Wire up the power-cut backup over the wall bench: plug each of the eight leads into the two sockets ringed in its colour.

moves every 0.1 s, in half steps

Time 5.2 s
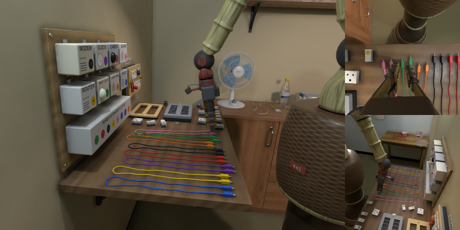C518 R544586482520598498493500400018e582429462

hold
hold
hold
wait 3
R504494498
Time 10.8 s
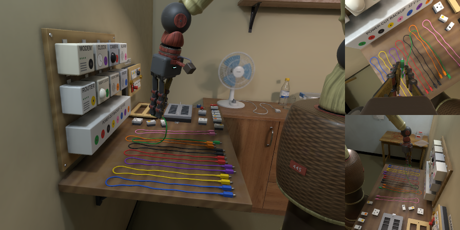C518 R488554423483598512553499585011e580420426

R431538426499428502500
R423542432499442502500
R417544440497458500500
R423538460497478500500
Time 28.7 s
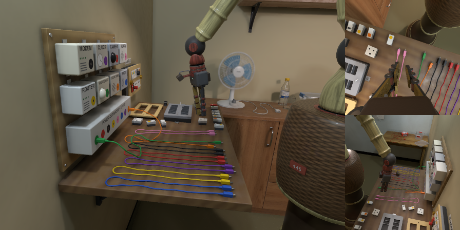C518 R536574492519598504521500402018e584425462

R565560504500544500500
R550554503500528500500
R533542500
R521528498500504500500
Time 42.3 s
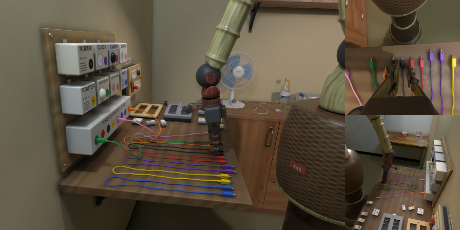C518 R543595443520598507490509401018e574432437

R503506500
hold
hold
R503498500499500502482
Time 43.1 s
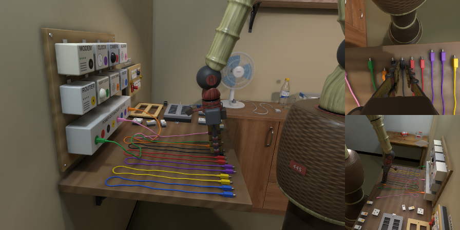C518 R543596443520598506490509401014e574433438

hold
hold
hold
hold
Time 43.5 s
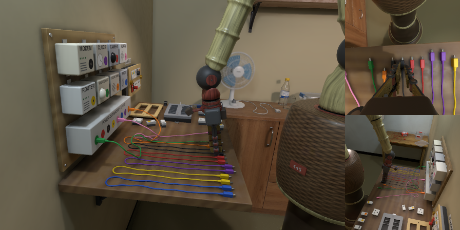C518 R543596443520598507490509401011e574433438

hold
hold
hold
R500478500
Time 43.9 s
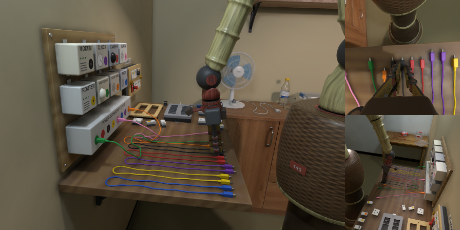C518 R543596443520598507490509401011e574433438

R498454499
R494424498
R488404499500502500500
R472382497500512500500
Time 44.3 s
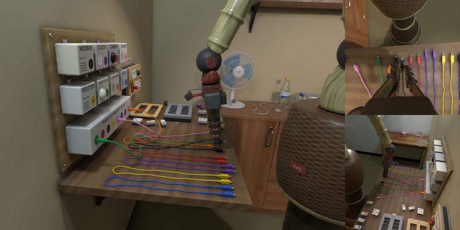C518 R541579443519598506489508401011e582424437

R459374494498528499500
R444382491498550499500
R438400489498568499500
R438424489498580499500
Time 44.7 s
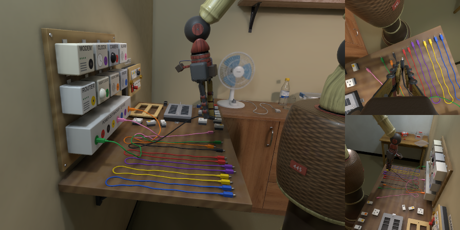C518 R531559442520598499459508409011e590415438

R441442488497586500500
R444458488499590502500
R447466488499590502500
R450474487498590503500
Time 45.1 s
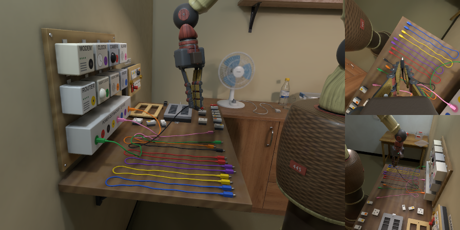C518 R518549439514598485410507457011e589414441

R454482485499588504500
R451488486499588504500
R451494486500588503500
R451500486500590503500
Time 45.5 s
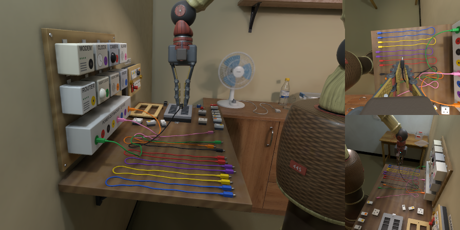C518 R507548436501598480402505519011e588414441

R451504486502590504500
R451508486502588504500
R451512486502588504500
R448518486502588504500
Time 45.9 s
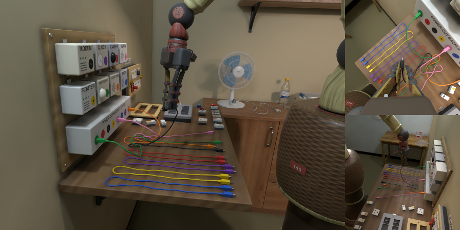C518 R496550434488598485433503574011e586415439

R444524485503588502500
R438534483503588502500
R430542483505584504500
R419550484503572502500
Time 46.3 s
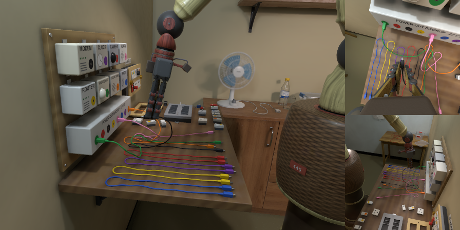C518 R482558430481598497487501599011e577422435

R410552487503558502500
R415550494500534503500
R427538498500514503500
R448522503500502503500
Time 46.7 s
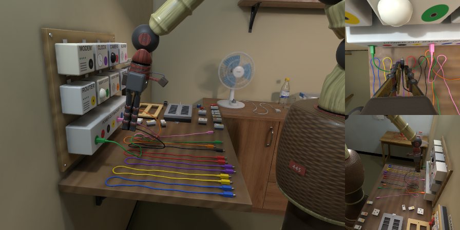C518 R464568429481598501509500600011e563435432

R466510505
R486502502
R496496499
hold
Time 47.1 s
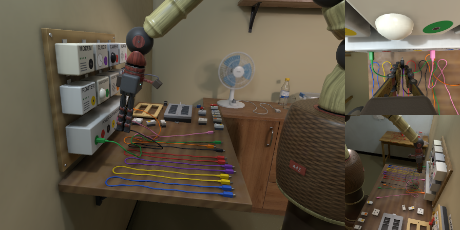C518 R461569430481598501508500600011e560439432

hold
hold
R490498500
R477498500500498503500
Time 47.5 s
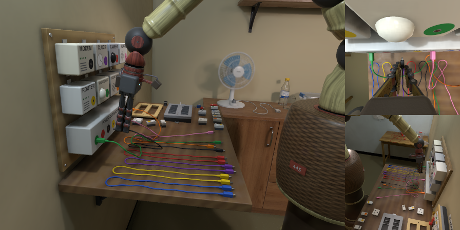C518 R460570430481598501508500600011e559440432

R474498501
R480496500
R483494502500500503500
R482492501
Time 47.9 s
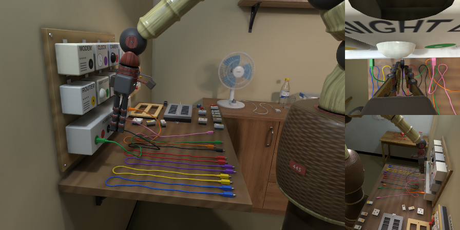C518 R455570430480598502507500600011e557443432

R474494501501500506500
R472494501500500507500
R472494501500500507500
R469494502501500508500
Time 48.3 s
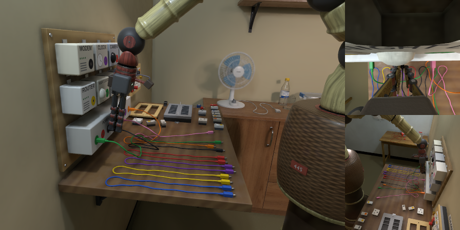C518 R454570430480598502507500600011e555445432

R467494500
hold
R482494501498500506500
R493496500498500503500
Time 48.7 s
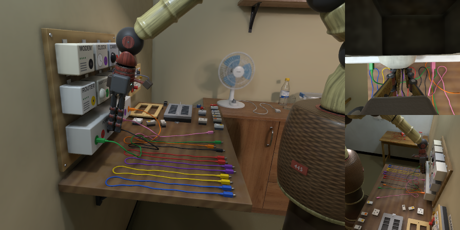C518 R453570430480598502507499600011e554446432

R501496498
R506496499499500502500
R506496499
hold
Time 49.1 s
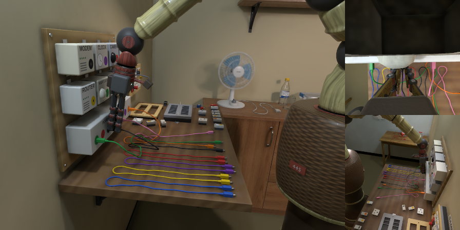C518 R453570430480598502508500600011e556444432

hold
R506496499500500500510
R505496496500500500507
hold
hold
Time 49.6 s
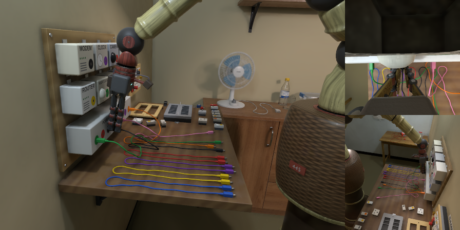C518 R453570430480598502508500600012e556444432

hold
R503496500
hold
hold
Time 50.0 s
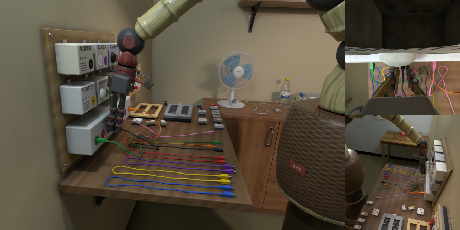C518 R454570430480598502507500600018e556444432

hold
hold
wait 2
R508478499
R517458498500498500500
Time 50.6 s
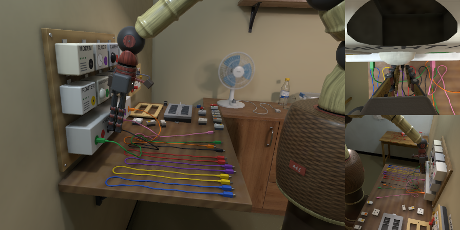C518 R454569430480598502507500600018e557443432

R532440497500486500500
R549438494498468499500
R562446494498446499500
R568462493498428499500
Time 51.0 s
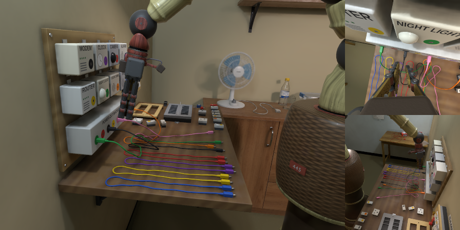C518 R464557429480598496479500598018e565432433

R569480494498418499500
R566486495498414499500
R568494493498414496500
R569496494498414496500
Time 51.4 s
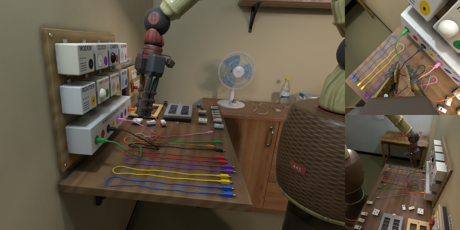C518 R478555428487598485427501569018e572426436

R571500496500416497500
R572502497500416497500
R574508495500416497500
R572510497500416497500
